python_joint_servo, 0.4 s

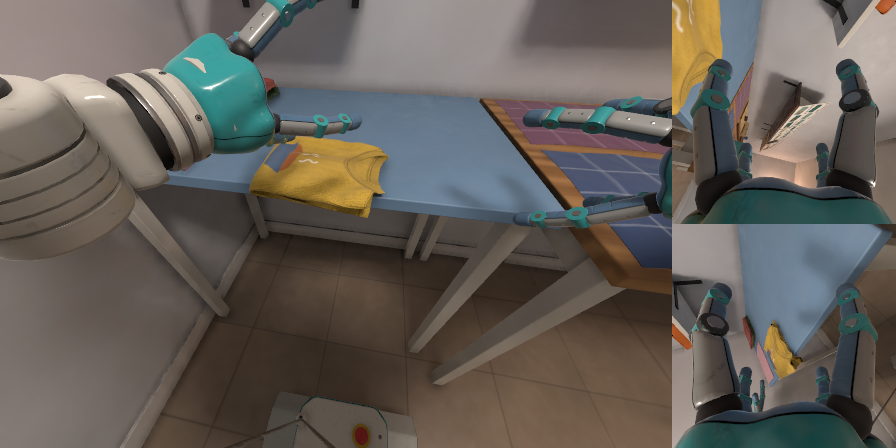R joints 78 69 -118 143 -20 -63 -22, 405 -204 902, 79 35 -50, -61 50 -61, 126, tips 0 -73 123, 73 0 123, 0 72 123, -72 0 123. L joints 47 48 -85 135 -44 -73 -18, 421 92 966, 91 -42 -1, 39 83 40, 126, tips 0 72 123, 72 0 123, 0 -72 123, -72 0 123. Torso joints 437. Base. Head 9 46. Camera 156 12 1031, 69 10 -72, 15 -99 0
right.servo_j([1.362, 1.206, -2.058, 2.489, -0.343, -1.105, -0.378])
right.gripper.move(0.126)
right.move_thumb(0.000, -0.073, 0.123)
right.move_index(0.073, 0.000, 0.123)
right.move_middle(0.000, 0.072, 0.123)
right.move_ring(-0.072, 0.000, 0.123)
left.servo_j([0.825, 0.844, -1.488, 2.354, -0.762, -1.274, -0.321])
left.gripper.move(0.126)
left.move_thumb(0.000, 0.072, 0.123)
left.move_index(0.072, 0.000, 0.123)
left.move_middle(0.000, -0.072, 0.123)
left.move_ring(-0.072, 0.000, 0.123)
torso.move(0.437)
base.move(0.000, 0.000, 0.000)
head.move(0.151, 0.801)

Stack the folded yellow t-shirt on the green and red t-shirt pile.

right.servo_j([1.359, 1.204, -2.058, 2.487, -0.346, -1.106, -0.377])
right.move_ring(-0.073, 0.000, 0.123)
left.servo_j([0.656, 0.823, -1.396, 2.429, -0.722, -1.564, -0.680])
left.move_index(0.073, 0.000, 0.124)
torso.move(0.438)
